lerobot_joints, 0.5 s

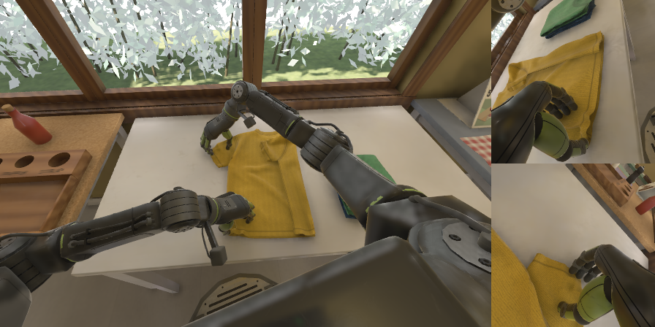R joints 61 18 -51 53 84 -79 -68, 575 -99 16, 0 0 -100, 1 100 0, 47, tips 15 16 124, 21 78 125, 4 77 125, -13 78 121, -28 80 110. L joints 55 23 -85 123 45 -64 23, 285 -73 16, -1 -1 -100, -25 97 -1, 47, tips 15 -16 124, 21 -78 125, 4 -77 125, -13 -78 122, -28 -80 109. Torso joints 346. Base. Head -20 52. Camera 91 -26 547, 58 -21 -79, -34 -94 0
{"right_j1.pos": 60.8, "right_j2.pos": 18.2, "right_j3.pos": -50.5, "right_j4.pos": 52.5, "right_j5.pos": 84.5, "right_j6.pos": -79.3, "right_j7.pos": -68.3, "right_grip.pos": 49, "right_thumb_x.pos": 15.1, "right_thumb_y.pos": 15.8, "right_thumb_z.pos": 124.4, "right_index_x.pos": 20.8, "right_index_y.pos": 77.5, "right_index_z.pos": 125.1, "right_middle_x.pos": 4.1, "right_middle_y.pos": 77.3, "right_middle_z.pos": 125.1, "right_ring_x.pos": -12.5, "right_ring_y.pos": 77.8, "right_ring_z.pos": 121.3, "right_little_x.pos": -27.6, "right_little_y.pos": 80.2, "right_little_z.pos": 109.6, "left_j1.pos": 55.2, "left_j2.pos": 23.1, "left_j3.pos": -84.9, "left_j4.pos": 122.9, "left_j5.pos": 45.1, "left_j6.pos": -63.9, "left_j7.pos": 22.6, "left_grip.pos": 49, "left_thumb_x.pos": 14.7, "left_thumb_y.pos": -15.7, "left_thumb_z.pos": 124.3, "left_index_x.pos": 21.0, "left_index_y.pos": -77.5, "left_index_z.pos": 125.4, "left_middle_x.pos": 3.8, "left_middle_y.pos": -77.2, "left_middle_z.pos": 125.0, "left_ring_x.pos": -12.9, "left_ring_y.pos": -77.8, "left_ring_z.pos": 122.0, "left_little_x.pos": -27.8, "left_little_y.pos": -80.2, "left_little_z.pos": 109.0, "t1.pos": 345.7, "forward.pos": 0.0, "left.pos": 0.0, "turn_left.pos": 0.0, "pan.pos": -19.9, "tilt.pos": 52.1}

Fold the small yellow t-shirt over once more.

{"right_j1.pos": 60.5, "right_j2.pos": 18.1, "right_j3.pos": -50.2, "right_j4.pos": 51.7, "right_j5.pos": 84.9, "right_j6.pos": -79.3, "right_j7.pos": -69.1, "right_grip.pos": 23, "right_thumb_x.pos": 15.0, "right_thumb_y.pos": 23.2, "right_thumb_z.pos": 124.5, "right_index_x.pos": 20.7, "right_index_y.pos": 70.2, "right_index_z.pos": 125.1, "right_middle_x.pos": 4.1, "right_middle_y.pos": 68.9, "right_middle_z.pos": 124.9, "right_ring_x.pos": -12.5, "right_ring_y.pos": 69.3, "right_ring_z.pos": 121.3, "right_little_x.pos": -27.7, "right_little_y.pos": 73.5, "right_little_z.pos": 109.6, "left_j1.pos": 54.8, "left_j2.pos": 23.4, "left_j3.pos": -84.9, "left_j4.pos": 122.8, "left_j5.pos": 44.5, "left_j6.pos": -63.8, "left_j7.pos": 22.9, "left_grip.pos": 32, "left_thumb_x.pos": 14.7, "left_thumb_y.pos": -23.3, "left_thumb_z.pos": 124.4, "left_index_x.pos": 21.0, "left_index_y.pos": -67.8, "left_index_z.pos": 125.5, "left_middle_x.pos": 3.9, "left_middle_y.pos": -68.1, "left_middle_z.pos": 125.3, "left_ring_x.pos": -12.8, "left_ring_y.pos": -65.4, "left_ring_z.pos": 122.1, "left_little_x.pos": -27.9, "left_little_y.pos": -68.2, "left_little_z.pos": 109.0, "t1.pos": 345.4, "forward.pos": 0.1, "left.pos": 0.1, "turn_left.pos": 0.0, "pan.pos": -19.9, "tilt.pos": 52.1}
